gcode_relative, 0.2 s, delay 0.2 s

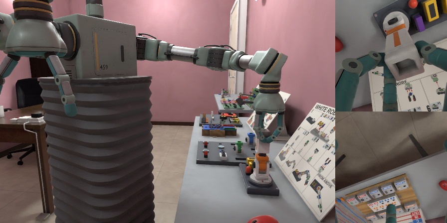R 329 -381 349, 0 0 -100, 49 87 0, 142, tips 0 -82 147, 71 41 147, -71 41 147. L 620 161 187, 0 2 -100, -50 86 1, 22, tips 0 42 146, 7 -4 145, -4 -5 146. Base. Camera 763 -602 413, -56 81 -18, 82 57 -2

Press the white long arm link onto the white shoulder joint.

T2 G91 G1 X0.6 Y-0.4 Z-4.5 A0.0 B0.0 C0.0 S6.8
